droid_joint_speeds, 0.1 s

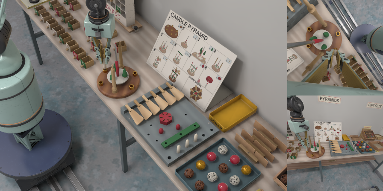R joints 55 19 138 0 22 -80, 308 -392 83, 0 0 -100, -42 91 0, 12. Torso joints 19. Base. Camera -647 -1267 1281, 54 37 -75, 56 -83 -1

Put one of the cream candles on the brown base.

[0.00, 0.03, -0.01, 0.00, -0.02, 0.00, 1.00, 0.000, 0.000, 0.000, 0.00]
